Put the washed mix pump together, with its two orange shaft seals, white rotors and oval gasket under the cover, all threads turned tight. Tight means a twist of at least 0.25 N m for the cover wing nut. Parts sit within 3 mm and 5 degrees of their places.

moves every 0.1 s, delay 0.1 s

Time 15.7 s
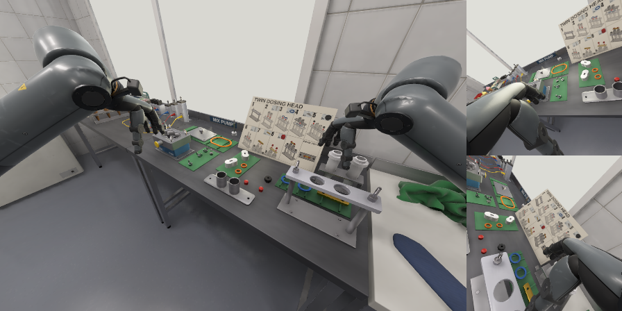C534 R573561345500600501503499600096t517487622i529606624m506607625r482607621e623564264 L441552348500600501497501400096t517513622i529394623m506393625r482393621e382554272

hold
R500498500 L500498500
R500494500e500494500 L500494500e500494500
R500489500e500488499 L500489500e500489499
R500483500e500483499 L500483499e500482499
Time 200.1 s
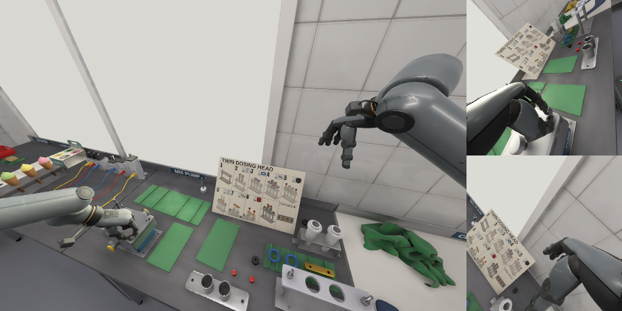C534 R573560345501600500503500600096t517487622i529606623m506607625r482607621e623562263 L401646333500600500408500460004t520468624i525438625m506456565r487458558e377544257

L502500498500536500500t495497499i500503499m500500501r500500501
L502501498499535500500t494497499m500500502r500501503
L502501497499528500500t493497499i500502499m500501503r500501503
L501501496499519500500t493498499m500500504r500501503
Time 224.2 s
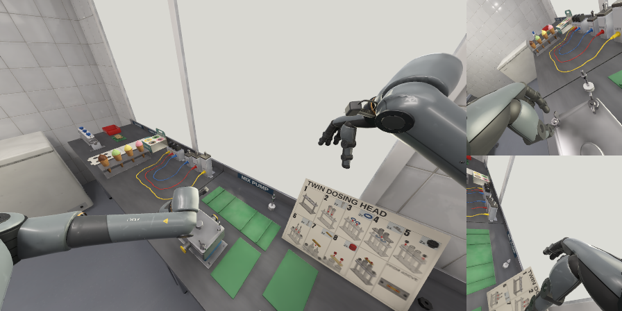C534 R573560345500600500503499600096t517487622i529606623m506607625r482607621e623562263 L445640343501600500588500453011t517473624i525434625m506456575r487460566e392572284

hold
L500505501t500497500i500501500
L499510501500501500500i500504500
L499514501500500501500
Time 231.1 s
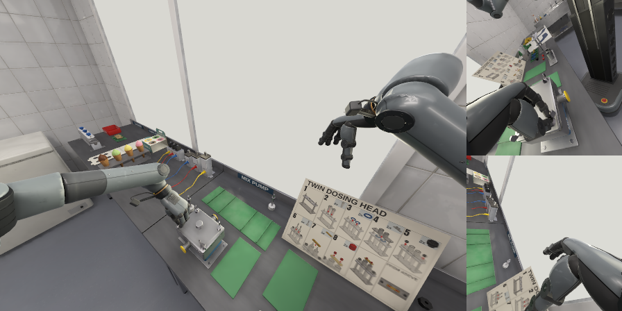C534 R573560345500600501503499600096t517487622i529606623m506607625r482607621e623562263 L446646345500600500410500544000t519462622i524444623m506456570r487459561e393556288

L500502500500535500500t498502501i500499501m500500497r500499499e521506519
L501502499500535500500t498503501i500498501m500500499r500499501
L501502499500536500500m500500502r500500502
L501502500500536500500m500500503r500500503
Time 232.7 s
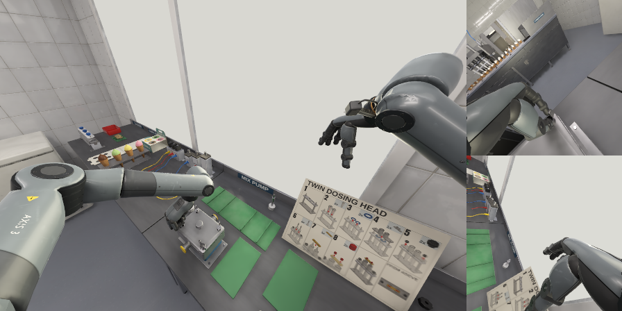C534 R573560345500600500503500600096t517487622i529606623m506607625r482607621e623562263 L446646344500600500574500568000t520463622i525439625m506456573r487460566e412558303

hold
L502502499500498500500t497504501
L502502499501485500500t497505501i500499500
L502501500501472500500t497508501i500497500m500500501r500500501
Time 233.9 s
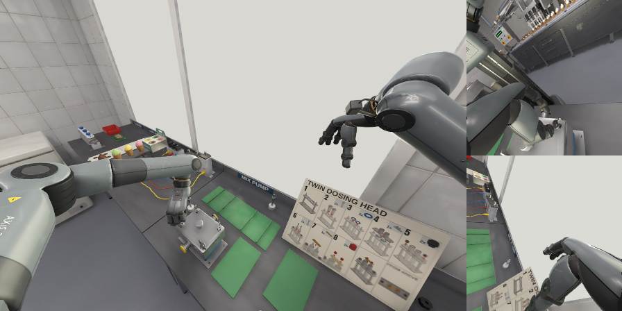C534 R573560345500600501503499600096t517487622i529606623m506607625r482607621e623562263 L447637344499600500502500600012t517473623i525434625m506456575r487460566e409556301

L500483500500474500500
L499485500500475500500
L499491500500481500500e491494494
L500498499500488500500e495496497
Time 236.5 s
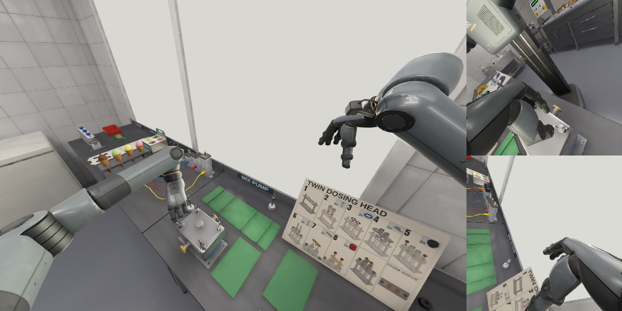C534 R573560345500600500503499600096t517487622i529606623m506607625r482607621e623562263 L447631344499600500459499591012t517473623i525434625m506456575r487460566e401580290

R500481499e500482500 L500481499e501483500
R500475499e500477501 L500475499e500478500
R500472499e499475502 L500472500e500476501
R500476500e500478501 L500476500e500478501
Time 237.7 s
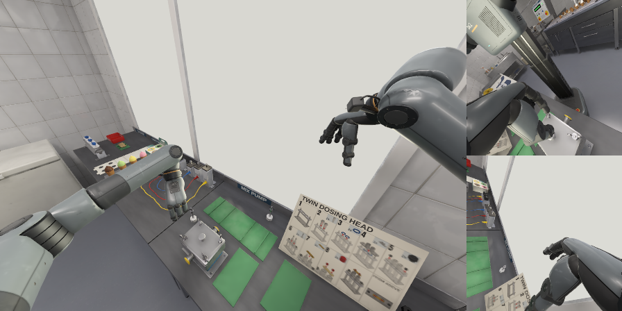C534 R573558345500600500503500600096t517487622i529606623m506607625r482607621e623562264 L447629344499600500459499591012t517473623i525434625m506456575r487460566e401580290

R500497500
hold
hold
hold
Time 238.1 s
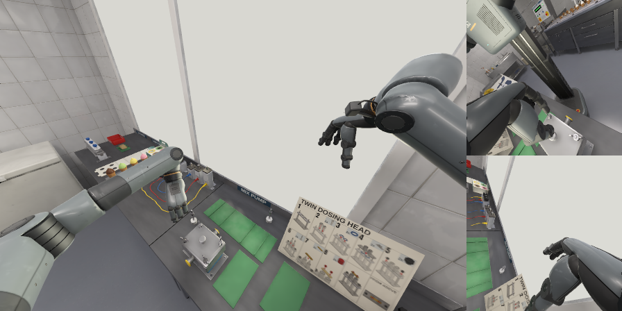C534 R573560345501600500503500600096t517487622i529606623m506607625r482607621e623562263 L447631344499600500459500591012t517473623i525434625m506456575r487460566e401581290

hold
L500506500500494500500t500496500i499503500e497496499
L500513500500488500500t501491498i500507498m500500499r500500499e494495497
L499517500500481500500t500498500i500501500m500500501r500500501e491499492
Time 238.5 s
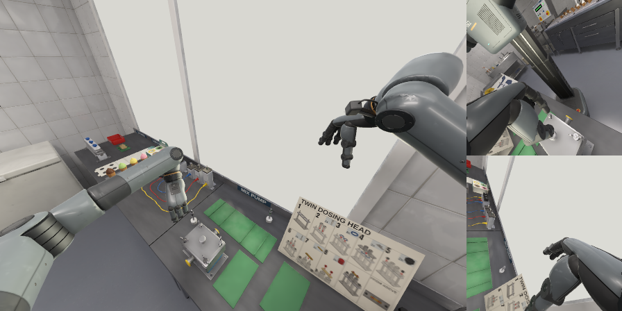C534 R573560345500600500503500600096t517487622i529606623m506607625r482607621e623562263 L447632344499600500456500590011t517473623i525435625m506456575r487460566e401580290

L498517500500474500500t501496499i500503499m500500501r500500501
L498517500500470500500t501487496i499513496m500500498r500500498
L499518500500468499500t500501500i500499500m500500499r500500499
L499517500501468499500t500494498i499505498m500500498r500500498
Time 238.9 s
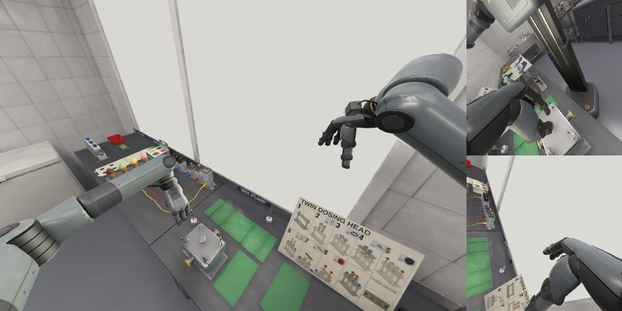C534 R573560345500600500503500600096t517487622i529606623m506607625r482607621e623562263 L446640345499600499427500569000t518464622i525442623m506456575r487460566e396581285

L499517500501468500500t499508503i501492503m500500501r500500501
L499518500501468500500
L499518500501468500500
L499518501501468500500m500500501r500500501
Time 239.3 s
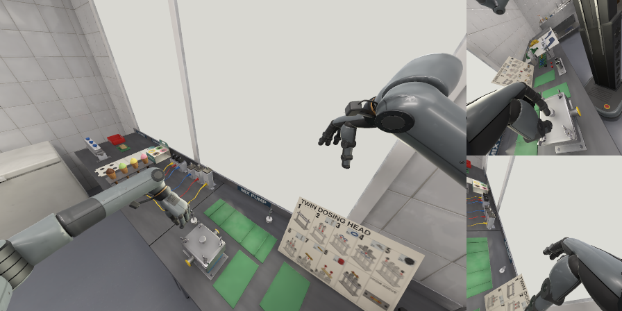C534 R573560345500600500503500600096t517487622i529606623m506607625r482607621e623562263 L446648345500600500404500527003t517467623i525439624m506456574r487460566e390584275

L499518500501468500500
L499517500501468500500
L499518500501468500500
L499519500500468500500
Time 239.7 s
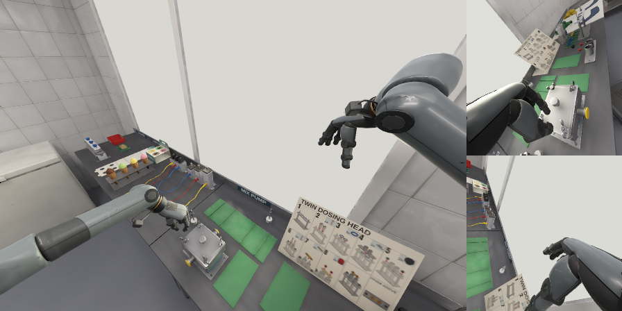C534 R573560345500600500503500600096t517487622i529606623m506607625r482607621e623562263 L446655345500600500402500479006t517469624i525438625m506456575r487460567e384585266

L499518499500469500500
L500517499501470500500
L500517499501472501500
L500516500501479501500
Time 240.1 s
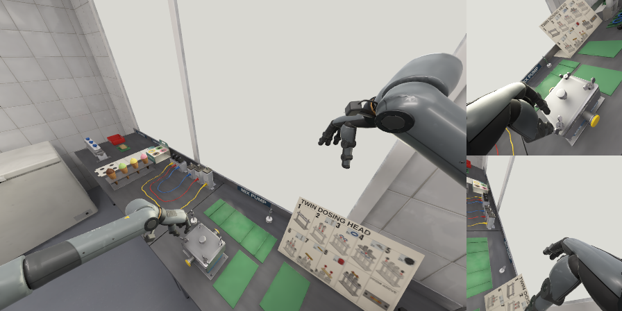C534 R573560345500600500503500600096t517487622i529606623m506607625r482607621e623562263 L445663345501600499422500438006t517469624i525438625m506456575r487460567e382588258

L500514500501487500500
L500509500501494500500
hold
L500501500
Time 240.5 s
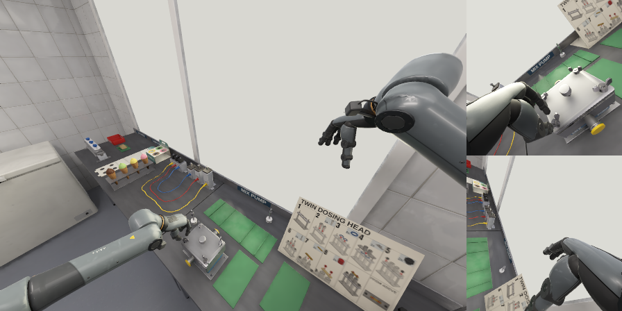C534 R573560345500600500503500600096t517487622i529606623m506607625r482607621e623562263 L445669345501600500437501422006t517469624i525438625m506456575r487460567e384594253

hold
hold
hold
L500501500
L500502501500502500500
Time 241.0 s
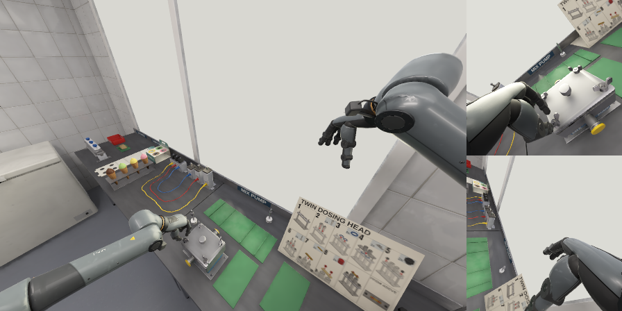C534 R573560345500600500503500600096t517487622i529606623m506607625r482607621e623562263 L445669345500600501437501422006t517469624i525438625m506456575r487460567e385595253

L500503501500507500500
L500503502499511501500
L500504501499509501500
L500506501500505500500
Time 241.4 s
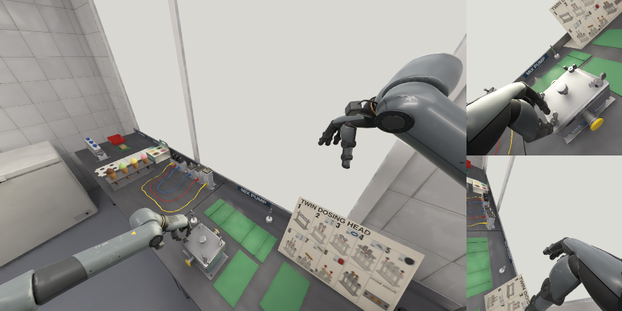C534 R573560345500600501503499600096t517487622i529606623m506607625r482607621e623562263 L445670346500600500429500430006t517469624i525438625m506456575r487460567e384593256

L500511500
L500513499500503500500
L500509499500514500500e503498511
L501503501500526500500e504492520
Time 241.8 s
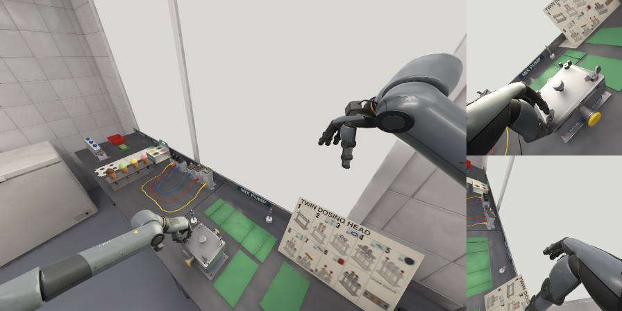C534 R573560345500600501503499600096t517487622i529606623m506607625r482607621e623562263 L445675346499600500424499435006t517469624i525437625m506456575r487460567e385593258

L501500501499532500500
L501500501499534500500i500501500
L502499500500535499500
L502499500500534499500t499500499i500502500
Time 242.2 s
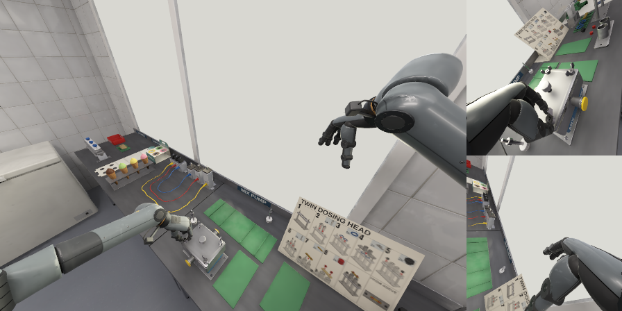C534 R573560345500600500503499600096t517487622i529606623m506607625r482607621e623562263 L446675346499600500403499476007t517470624i525437625m506456575r487460567e388591267

L501499500499534500500t499499499
L501500499499534500500
L501500499500534500500
L501499499500534500500
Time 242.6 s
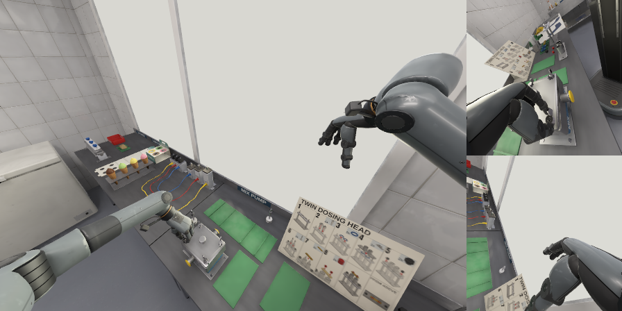C534 R573560345501600500503500600096t517487622i529606623m506607625r482607621e623562263 L446675346500600501405500532007t517471623i525437625m506456575r487460567e398594279

L501499499500534500500t499498500
L501500499500533500500
L501500499500533501500i500502499
L501499499499533501500
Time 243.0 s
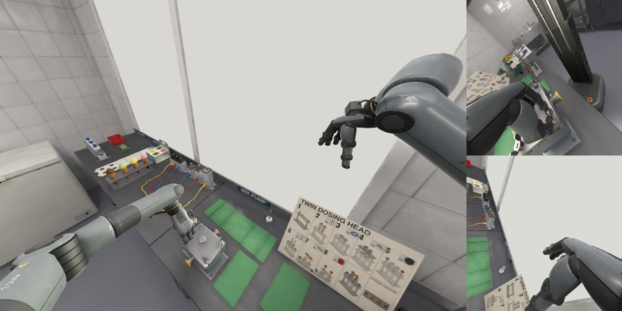C534 R573560345501600500503499600096t517487622i529606623m506607625r482607621e623562263 L447675346501600501428500569007t517470624i525438625m506456575r487460567e406594286

L501499499499534500500t500497499e522495517
L501500499500534500500
L500500499500533500500
L500499498500533500500
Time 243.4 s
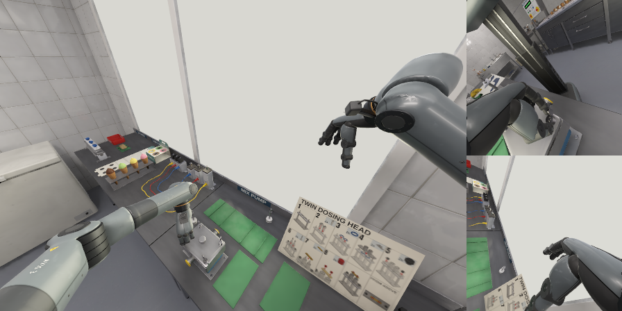C534 R573560345501600500503500600096t517487622i529606623m506607625r482607621e623562263 L447675345501600500470500595006t517470623i525438625m506456575r487460567e415593293

L500499498500534500500
L500500498500534500500
L500499499500533500500e503495504
L500499499501533500500
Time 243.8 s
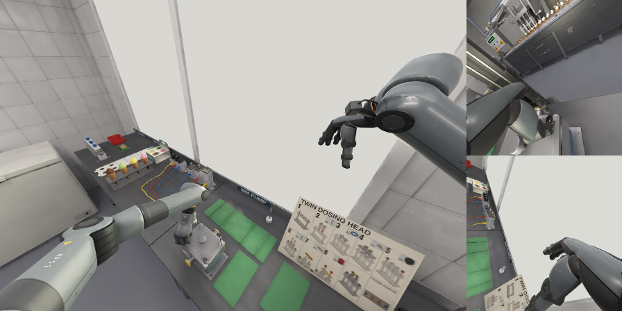C534 R573560345500600500503500600096t517487622i529606623m506607625r482607621e623562263 L447675345501600500520500598006t517470623i525438625m506456575r487460567e419592296

L499500499501533500500
L499499499500531500500e497487505
L500499499500519500500
L500500500500506500500
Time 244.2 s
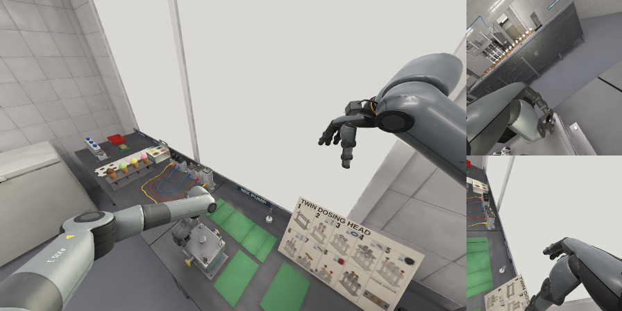C534 R573560345500600500503500600096t517487622i529606623m506607625r482607621e623562263 L447675344501600500562500578006t517469623i525438625m506456575r487460567e419589298

Lt499498500
hold
R500500500 L500500500500497500500t499502500i500498500
L500500500500486501500t499503500i500497500
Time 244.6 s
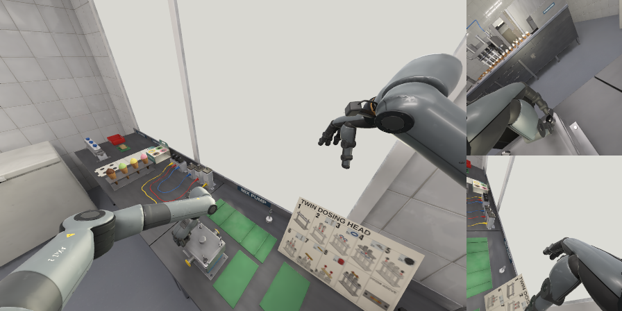C534 R573560345500600500503500600096t517487622i529606623m506607625r482607621e623562263 L447675344501600500562500578006t517469623i525437625m506456575r487460567e419588298

L501500500500473501500i500497500
L501497500500466501500t500502500
L500493501500465501500e497498500
L500489501500468500500t501501500
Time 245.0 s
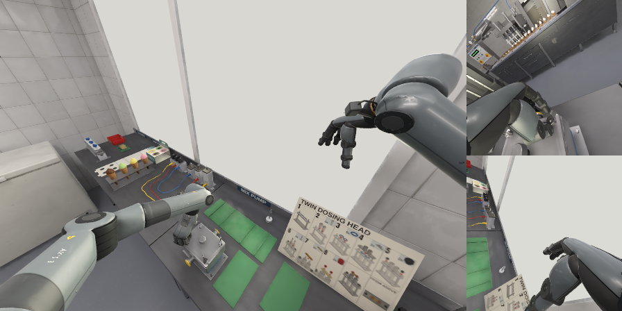C534 R573560345500600500503500600096t517487622i529606623m506607625r482607621e623562263 L447674344499600500528500596010t516472623i525434625m506456575r487460567e420589298

L500486501500472500500
L500489500500479500500
L499492500500484500500
L500496500500481499500
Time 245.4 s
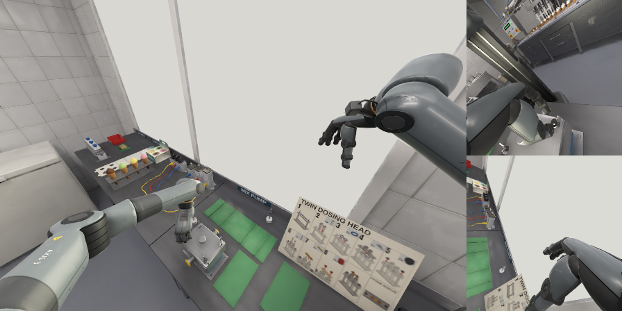C534 R573560345500600500503500600096t517487622i529606623m506607625r482607621e623562263 L447669345499600500490500600011t517473623i525434625m506456575r487460567e416588297

L500497500500475500500
L500498500500471500500
L499498500500469500500e481498489
L499497500500468500500
